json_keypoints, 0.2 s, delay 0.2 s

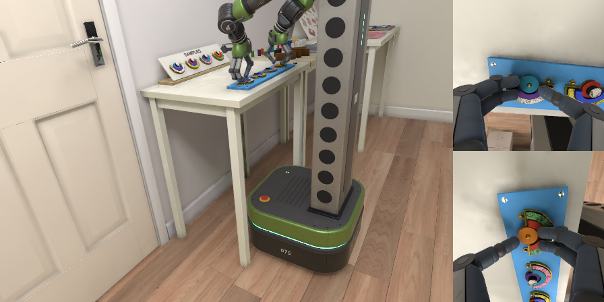R 203 -149 822, 0 0 -100, -100 1 0, 26, tips 0 -22 129, 12 21 130, -12 21 131. L 208 165 824, 1 -1 -100, -1 -100 1, 27, tips 0 23 129, 12 -21 131, -12 -21 131. Base. Camera -400 1168 1087, 53 -73 -44, -83 -55 -9
{"right": {"points": [202.4, -148.9, 942.1, 225.6, -148.9, 822.2, 179.7, -148.4, 822.1], "thumb": [0.0, -21.6, 129.0], "index": [11.5, 21.4, 130.2], "middle": [-11.5, 21.4, 131.0]}, "left": {"points": [206.8, 165.4, 943.9, 207.5, 141.3, 824.1, 207.9, 187.8, 823.8], "thumb": [0.0, 22.5, 129.4], "index": [11.5, -21.0, 130.9], "middle": [-11.5, -21.2, 131.2]}, "base": [0.0, 0.0, 0.000]}

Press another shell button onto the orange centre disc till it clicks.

{"right": {"points": [224.3, -162.1, 965.3, 254.8, -164.9, 845.4, 194.3, -158.7, 845.3], "thumb": [0.0, -29.6, 129.0], "index": [11.5, 28.3, 130.2], "middle": [-11.5, 29.0, 130.4]}, "left": {"points": [204.2, 140.5, 967.3, 204.8, 116.7, 847.5, 205.1, 162.4, 847.1], "thumb": [0.0, 21.6, 129.4], "index": [11.5, -21.2, 130.8], "middle": [-11.5, -21.1, 131.1]}, "base": [-0.1, 0.0, 0.000]}
